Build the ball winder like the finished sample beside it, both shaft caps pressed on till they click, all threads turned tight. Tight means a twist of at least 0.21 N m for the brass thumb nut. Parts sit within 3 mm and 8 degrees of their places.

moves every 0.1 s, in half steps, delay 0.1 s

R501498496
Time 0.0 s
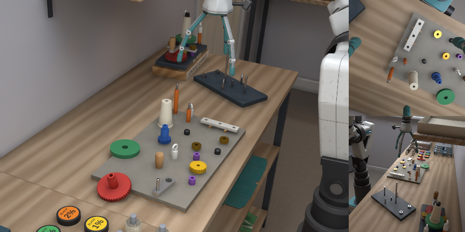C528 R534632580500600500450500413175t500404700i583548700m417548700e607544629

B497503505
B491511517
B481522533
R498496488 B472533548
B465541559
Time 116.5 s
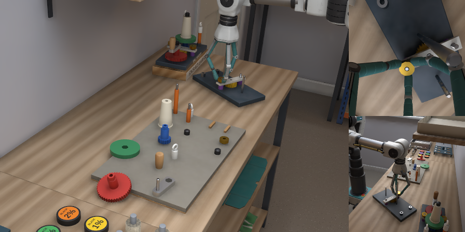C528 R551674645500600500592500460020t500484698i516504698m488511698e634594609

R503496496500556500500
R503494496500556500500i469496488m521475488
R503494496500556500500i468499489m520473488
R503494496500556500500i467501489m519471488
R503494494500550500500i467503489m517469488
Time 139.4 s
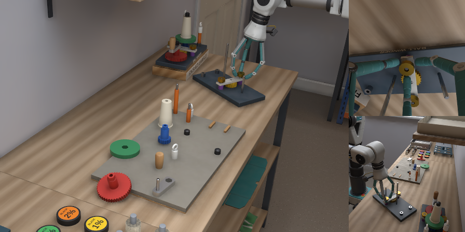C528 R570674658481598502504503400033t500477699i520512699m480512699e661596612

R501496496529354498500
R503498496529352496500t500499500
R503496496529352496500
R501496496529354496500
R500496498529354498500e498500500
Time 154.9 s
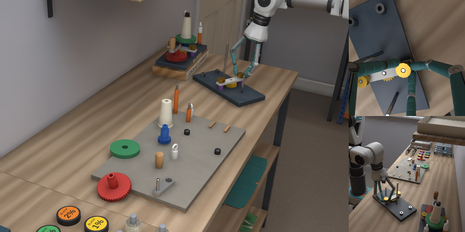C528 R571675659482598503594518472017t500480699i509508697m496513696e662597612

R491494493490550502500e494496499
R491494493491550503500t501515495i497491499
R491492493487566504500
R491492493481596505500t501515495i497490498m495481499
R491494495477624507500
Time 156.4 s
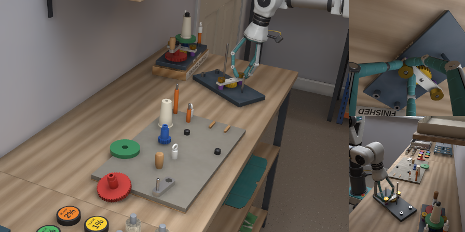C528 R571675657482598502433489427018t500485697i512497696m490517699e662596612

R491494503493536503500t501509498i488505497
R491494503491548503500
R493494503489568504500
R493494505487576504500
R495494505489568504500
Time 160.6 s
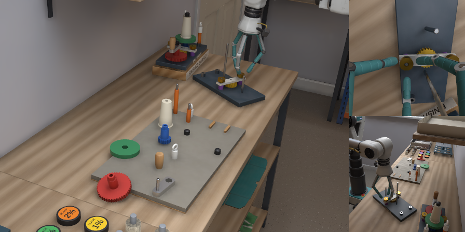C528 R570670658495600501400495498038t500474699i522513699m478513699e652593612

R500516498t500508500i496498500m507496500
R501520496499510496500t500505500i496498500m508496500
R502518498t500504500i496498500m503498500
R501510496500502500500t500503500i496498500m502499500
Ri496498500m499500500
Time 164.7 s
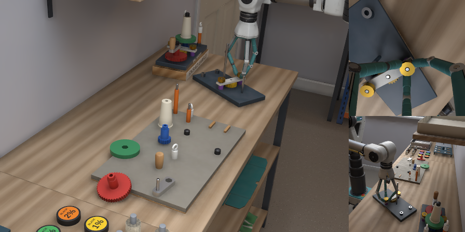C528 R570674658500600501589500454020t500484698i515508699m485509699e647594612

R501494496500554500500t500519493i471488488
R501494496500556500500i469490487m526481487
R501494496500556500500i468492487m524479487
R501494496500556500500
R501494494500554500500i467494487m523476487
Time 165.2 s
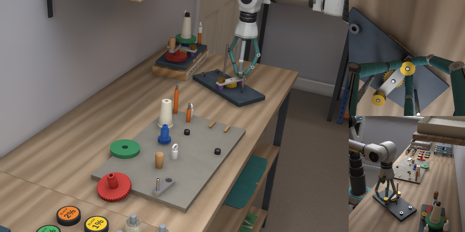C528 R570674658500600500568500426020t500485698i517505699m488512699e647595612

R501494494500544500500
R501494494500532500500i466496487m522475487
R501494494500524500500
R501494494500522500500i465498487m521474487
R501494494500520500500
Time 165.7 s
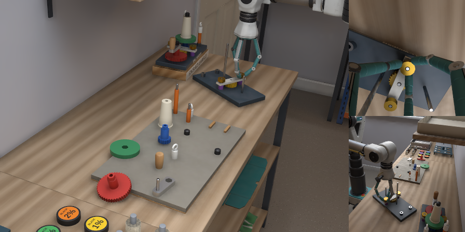C528 R570674658500600500546500411020t500485698i517504699m488512699e647595612

R501496496500494500500i464499487m521472486
hold
R501496496
Ri475485489m520473487
Ri476484489
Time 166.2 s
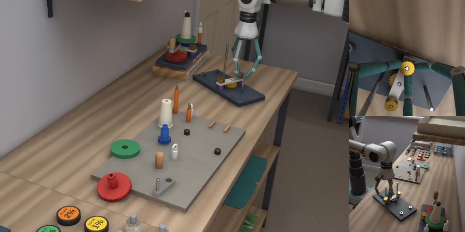C528 R570674658500600500544500410020t500484698i510515698m487510699e647595612

R500496498500510500500i477483489
R500496498500524500500
R500496498500528500500i477483489
R500496498502522500500
hold
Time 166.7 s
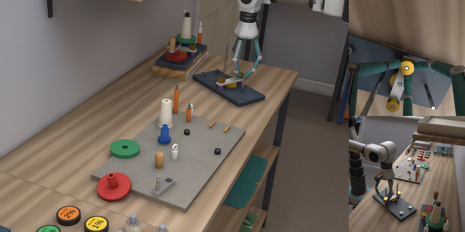C528 R570674658500600500537500407020t500483698i511512698m488509699e647595612

Ri476483489m518474488
hold
hold
R500498498500500500500i477483489m517473488
hold
hold
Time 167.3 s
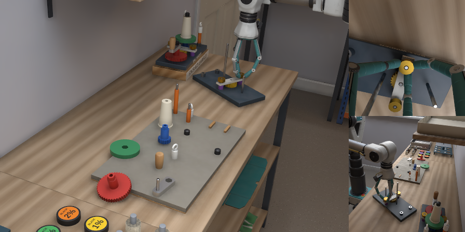C528 R570674657500600500533500406020t500482698i512511698m488509699e647595612

Ri478483489
Rt500519494i481485491m515479490
R502496500t500508498i492494497m506491497
R502494502500504500500t500499500i500501500m499500500
Rt500499500i501501500m499500500
Rt500498500i501500500m498500500
Rt500498500i502500500m498499500
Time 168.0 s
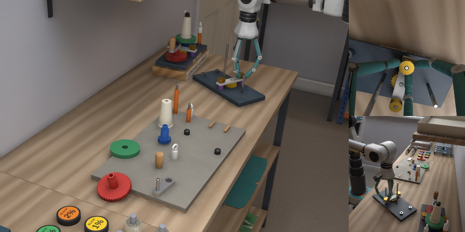C528 R570674658501600500533500405024t500480699i514512699m487511699e646595612

Rt500497500i502500500m498499500
R500496498t500499500m498499499
Rt500501500m499499499
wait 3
R501494496
R501478496
R503458496m501500500
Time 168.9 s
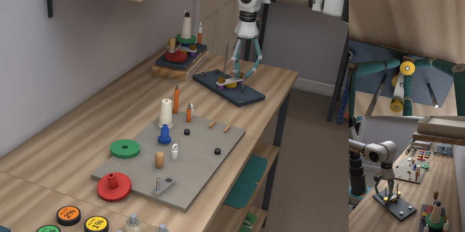C528 R570674658501600500532500405028t500479699i516512699m484511698e646595612

R503424496
R503398496t500499500i502501500m497501500
R499388492502498502500t500498501i503500501m496501501
R496396485502496502500t500498501i503500501m496501501
R483416463502492502500t500498501i503500500
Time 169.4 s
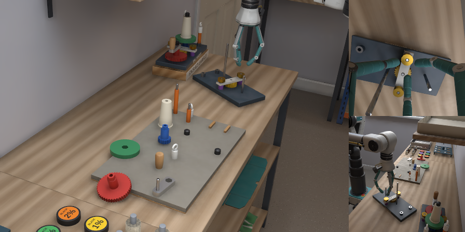C528 R570662658500600500532500405030t500479699i517513699m483511699e647590612

R465438436502486502500t500499500m498500500
R447460407501482504500i501500500
R436478389501478504500
R431492378501476504500
R430502374501476506500e474500498
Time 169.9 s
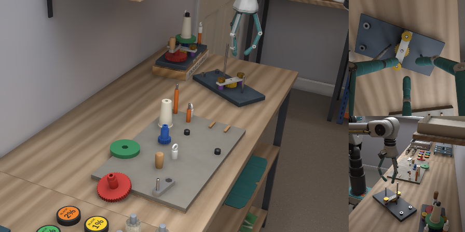C528 R564649648498600502540502408035t500476699i521513700m479512699e647586611

R428508374501476506500
R430512374501476506500
R430516374501476506500
R430518374501476506500
R430520376501476506500
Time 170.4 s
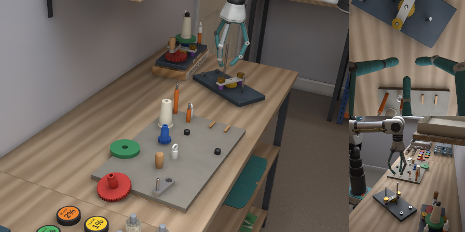C528 R549650624494600502554505416035t500476699i521513700m479512699e641586611

R430520376501476506500
R428522376501476506500
R430522376501476506500e434504482
R430520376501476508500
R430520376501476508500
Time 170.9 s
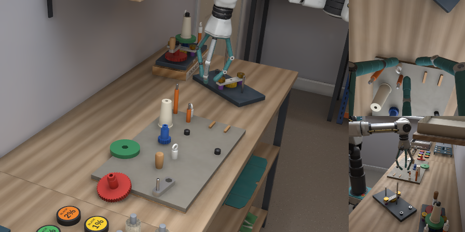C528 R534655600490599502567509426035t500476699i521513700m479512699e628588608

R430522376503476507500
R430524376503476507500
R430524376503476507500
R430522376501476506500
R431520380501476506500
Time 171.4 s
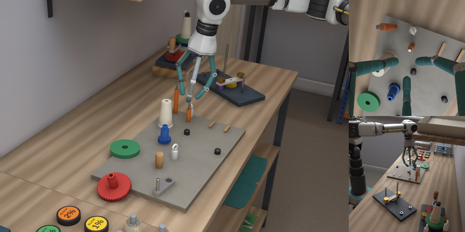C528 R518660573485599502579513440035t500476699i521513700m479512699e613589602

R433520383501478506500
R444518401501482506500
R457514421501486506500
R473508449501490504500
hold
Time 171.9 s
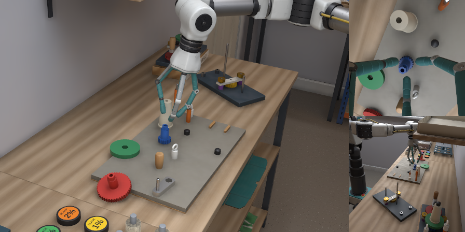C528 R506664553481598500586516451035t500476699i521513700m479512699e598592593

hold
hold
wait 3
R500500498
hold
hold
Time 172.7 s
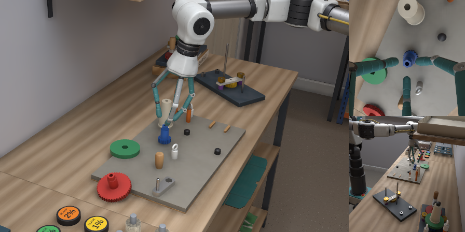C528 R503665549480598500587518454035t500476699i521513700m479512699e596592591

hold
hold
R504498499
R508498503 B501502501
R515498506 B503504502
R519498509500502500500 B505506503
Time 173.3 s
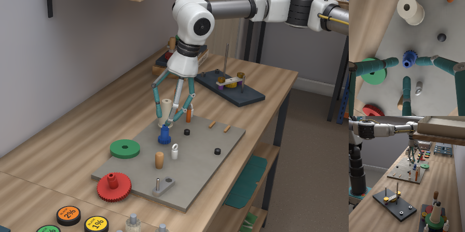C528 R503665549480598500587518454035t500476699i521513700m479512699e596592591

R525498512 B506508503
R530498517 B506510504
R535496521500502500500 B507511504
R541496522500502500500e542496529 B508511505
R544498527500504500500e548494531 B509512506
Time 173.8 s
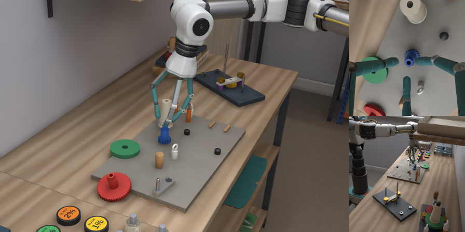C528 R502665548480598500587518454035t500476699i521513700m479512699e594593592

R546498529 B509512506
R548498530 B509513506
R548496530500504498500 B509513506
R548498530 B509513506
R546498527 B509512505
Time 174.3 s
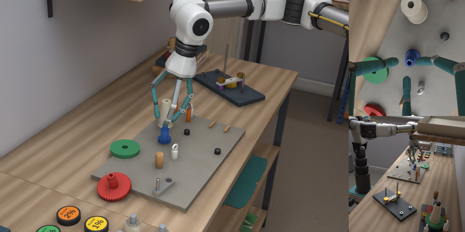C528 R502665548480598500587518454035t500476699i521513700m479512699e593591594

R546498527500502500500 B509512505
R543498525500502500500 B508511505
R537498522500502500500 B506509504
R532498517500502500500 B505508503
R528496516500502500500 B505507503
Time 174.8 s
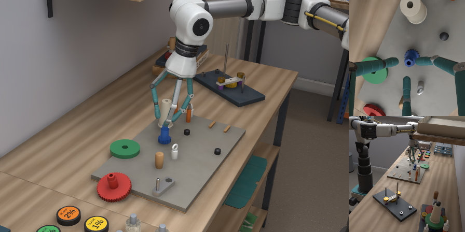C528 R502665548480598500587518454035t500476699i521513700m479512699e593592594

R523498511 B504505503
R513498506 B502503502
hold
R506496501
hold
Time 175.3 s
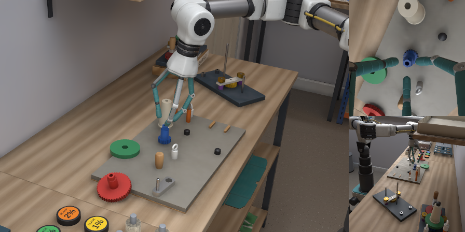C528 R503665549480598500587518454035t500476699i521513700m479512699e594592595

hold
hold
hold
R497508493506504499500
R493518493510506498500
R491534491515508496500
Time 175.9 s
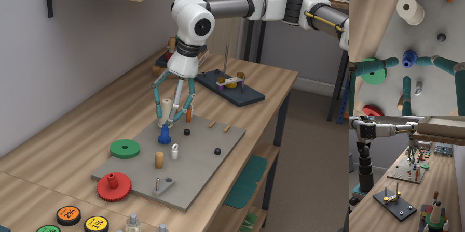C528 R503666549480598501587518454035t500476699i521513700m479512699e594592595

R493544491515508496500t500502500i497498500m502499500
R497546493t500505500i496497500m504498500
R499540496506504499500i495497500
R500526498t500505500i495497500m504498500
Rt500505500m504498500
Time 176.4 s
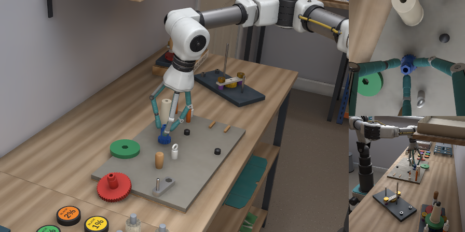C528 R502673549482598509585520452027t500481699i517510700m482510699e588594592

Ri497498500m504498500
Rt500502499i496497498m503498499
Rt500506497i490494496m508495497
Rt500511496i485491494m514492495
R501486496t500512496i485492494m514492494
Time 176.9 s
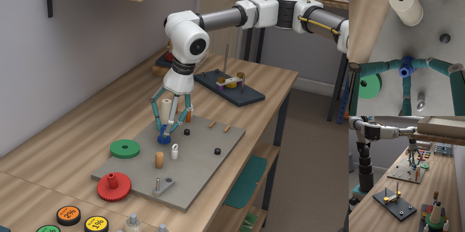C528 R502675549482598509585520451019t500484699i513507699m485508699e588594592

R501466496t500511497
R507442509t500510497i486493495m515492494
R516422531
R530414559
R544416585
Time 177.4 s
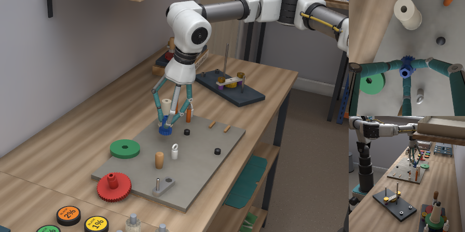C528 R503667551482598509585520451018t500485698i512507699m485509699e589592593

R553424605500498500500e596476535
R560432614e600478531
R561438620
R562442623
R562446625500498500500
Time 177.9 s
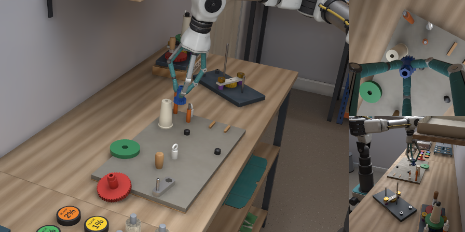C528 R514653573482598509585520452018t500485698i512507699m485509699e607586599

R562448625
R562450627
R564452627
R564454627502498498500
R564456627e564494502
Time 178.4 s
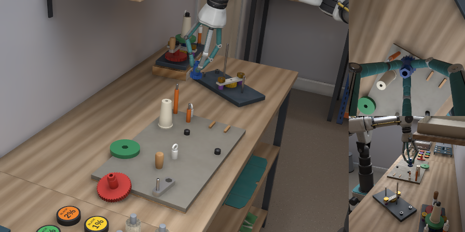C528 R526643599482598508586520453018t500485698i512507699m485509699e625586602

R564456627
R565458629
R565460629500498500500
R565462629
R565466629t500509497i485494495m515491494
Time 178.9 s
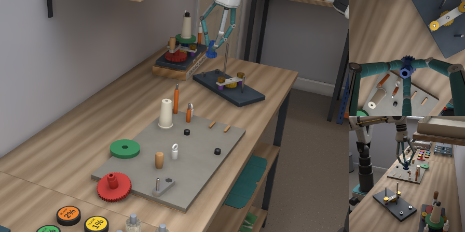C528 R539635625482598508587520454018t500485698i512507699m485509699e636585602

R565470629
R563478629
R564488625502498500500
R555502607
R543518579
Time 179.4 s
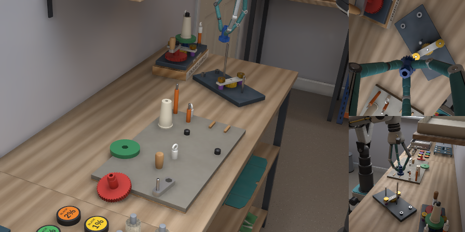C528 R552631652482598507587519455018t500485698i512508699m485508699e639585602

R525524548
Ri487492495m516492494
hold
R502500498
hold
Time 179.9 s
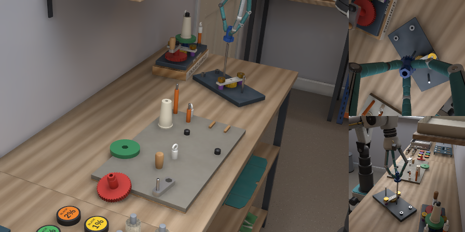C528 R556635660482598508587520455018t500485698i512507699m485508699e638586602

hold
R501498496500498498500
R498500498500494498500
R496502497499490496500
R496504499497488493500
R498504498
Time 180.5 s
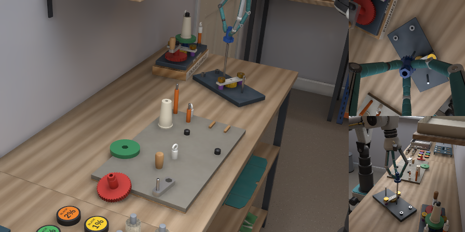C528 R555635660483598507589518458018t500485698i512507699m485508699e637586602

R500506498499494496500i486493495m517492494
R501508496
R501508496
R501508496
R501508496
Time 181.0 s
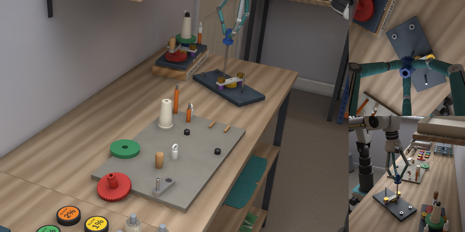C528 R555638660485599505591516461018t500485698i512507699m485509699e635586602

R503506496e500498500
hold
hold
hold
hold
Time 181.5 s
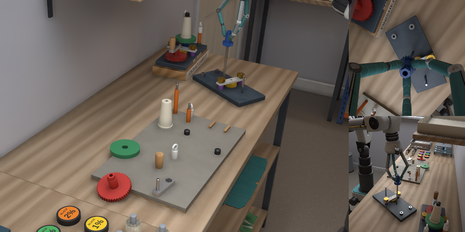C528 R555639660485599505591516461018t500486698i512507699m485509699e635585602

R501508496
R501522496
R501544496
R502562498
R502582498
R503594496
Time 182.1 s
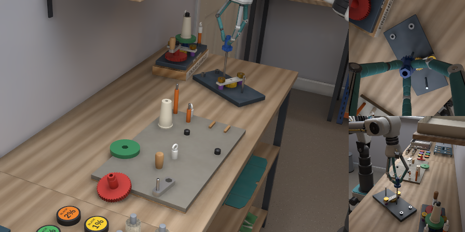C528 R555645660485599505591516461018t500485698i512507699m485509699e636587602

R503602496t499508498i487494495
R503604496
R503594496
R503582496
R500564498t499509497m518492493
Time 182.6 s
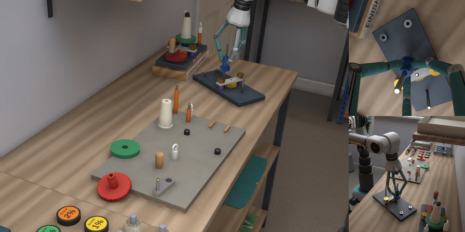C528 R555663660485599505591515461018t500485699i512507699m485508699e638593602

R500548498
R500528498
Ri487493495m517493493
R503504496
R503500496
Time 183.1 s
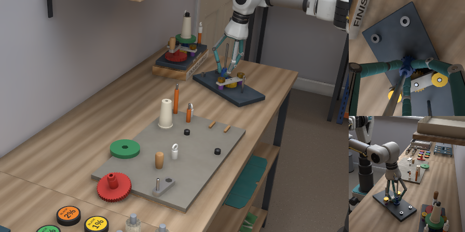C528 R555675660485599505591516461018t500485698i512507699m485509699e637596602

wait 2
Rt500504499i493497498m509496497
R502498498t500499500i500500501m500500501
R502496498i501500500m499500500
R501492496
R501474496t500500499i501501499m500500499
R501448496t500499500i501501500m500501500
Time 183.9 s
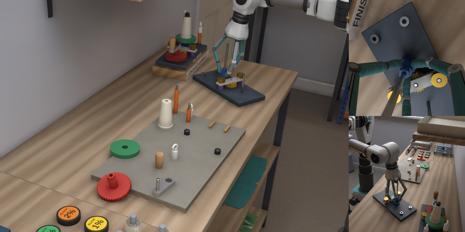C528 R555675661485599505591516461021t500483699i513507699m483509699e638596602

R501414496t500493500i507504500m496503500
R501386496t500493501m494504500
R501366496m496503501
R503360494i502501501m500500501e488454500
R511362483e496460497
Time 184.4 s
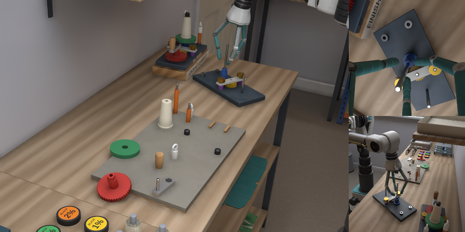C528 R555659661485599505591516461035t500476699i520511699m478513699e638592602

R519370468502500498500m501499500e508464499
R519384440503500496500e521474497
R513398411505500495500e527480496
R497422384505500493500e523484495
R484444368505500493500
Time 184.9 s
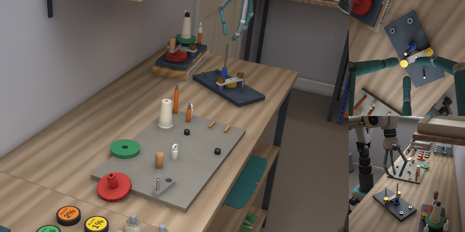C528 R558634653486599507591516461035t500476699i521512700m479512700e641585601

R471466360503500492500i501500500
R461482357503500492500
R455496356
R451506357503500494500
R449514359503500494500
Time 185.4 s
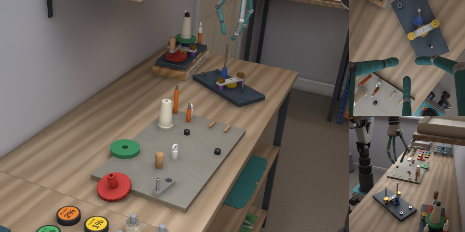C528 R553627630490599510591513462035t500476699i521512700m479512700e641583601

R446518360503500494500e445492502
R444522362503498494500e435490500
R444526362503500494500e430484497
R442530364503500494500e420488496
R441530366503500494500
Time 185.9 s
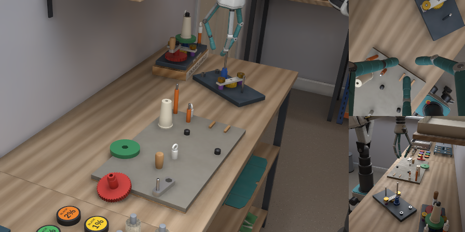C528 R542631603494599513592510462035t500476699i521512700m479512700e630582602

R441532366503500494500
R441536368503500494500
R439538367503500494500
R439538369505500495500
R437540369505500495500e382498462
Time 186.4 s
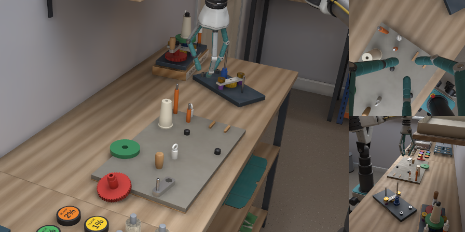C528 R529639574499599516592507462035t500476699i521512700m479512700e609580599

R437540369505498495500
R437538369503500494500
R437540369503500494500
R435540371503500494500
R435540371505500495500
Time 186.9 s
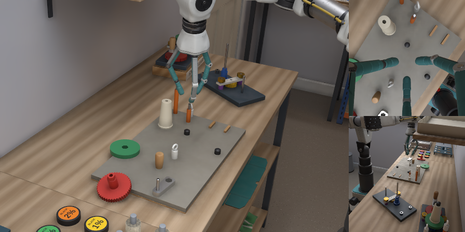C528 R516647549503598519593504463035t500476699i521512700m479512700e584580589

R432540372
R432540372505500497500
R430540374505500497500
R430540374505498495500
R426540376505498495500
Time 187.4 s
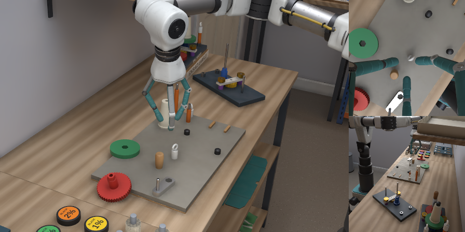C528 R504654526507597522593502463035t500476699i521512700m479512700e560583570

R423540377505500495500
R421540381505500497500
R416538384505500497500
R411538393505500497500
R409534407505500497500
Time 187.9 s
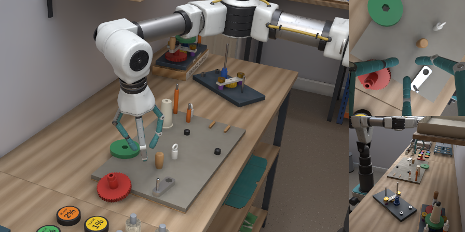C528 R487664500512596525593499463035t500476699i521512700m479512700e542588543

R415526435
R431516463502498500500
R455508487
R476502496
hold
